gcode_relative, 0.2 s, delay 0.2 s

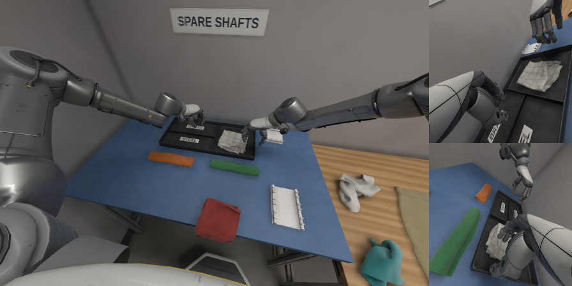R 668 -65 122, 0 0 -100, 21 98 0, 60, tips 12 13 134, 25 89 135, 7 89 136, -11 90 132. L 721 234 143, 20 -2 -98, -80 58 -18, 22, tips 15 -32 134, 25 -69 135, 7 -70 135, -11 -70 131. Base. Head 12 46. Camera 136 17 635, 68 14 -72, 21 -98 0

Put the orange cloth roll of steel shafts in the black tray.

T1 G91 G1 X-3.2 Y-4.0 Z1.8 A0.4 B0.2 C-1.5 S60.5
T2 G91 G1 X-6.3 Y4.4 Z-0.7 A-0.1 B0.6 C1.0 S33.7
T2 M100 (thumb) -1.0 6.1 0.0
T2 M100 (index) -0.1 -8.0 -0.7
T2 M100 (middle) 0.0 -6.1 0.0
T2 M100 (ring) 0.0 -7.0 0.0
